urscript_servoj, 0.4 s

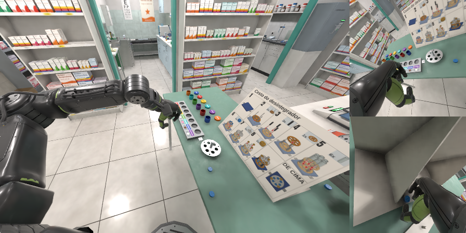R joints 71 65 -87 59 129 -70 -90, 482 -451 7, 0 0 -100, 33 95 0, 20, tips 16 22 107, 17 71 108, 6 43 74, -10 40 66, -21 39 59. L joints 96 48 -84 120 75 -67 41, 453 99 201, 0 0 -100, -82 57 0, 17, tips 17 -25 107, 17 -69 108, 6 -44 74, -10 -40 66, -22 -39 60. Torso joints 454. Base. Camera 106 14 551, 74 14 -65, 19 -98 0
servoj([1.2412, 1.1386, -1.5120, 1.0214, 2.2560, -1.2246, -1.5771]) # right
rq_move(202) # right
set_thumb([0.016, 0.022, 0.107]) # right
set_index([0.017, 0.071, 0.108]) # right
set_middle([0.006, 0.043, 0.074]) # right
set_ring([-0.010, 0.040, 0.066]) # right
set_little([-0.021, 0.039, 0.059]) # right
servoj([1.6831, 0.8440, -1.4747, 2.0899, 1.3158, -1.1762, 0.7092]) # left
rq_move(211) # left
set_thumb([0.017, -0.025, 0.107]) # left
set_index([0.017, -0.069, 0.108]) # left
set_middle([0.006, -0.044, 0.074]) # left
set_ring([-0.010, -0.040, 0.066]) # left
set_little([-0.022, -0.039, 0.060]) # left
set_torso([0.454])
set_base([0.000, 0.000, 0.0000])

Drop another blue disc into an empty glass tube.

servoj([1.2258, 1.1286, -1.5086, 1.0063, 2.2604, -1.2167, -1.5907]) # right
rq_move(203) # right
set_index([0.017, 0.072, 0.108]) # right
rq_move(210) # left
set_thumb([0.017, -0.024, 0.107]) # left
set_index([0.017, -0.069, 0.107]) # left
set_little([-0.021, -0.039, 0.060]) # left
set_base([0.000, 0.000, 0.0002])
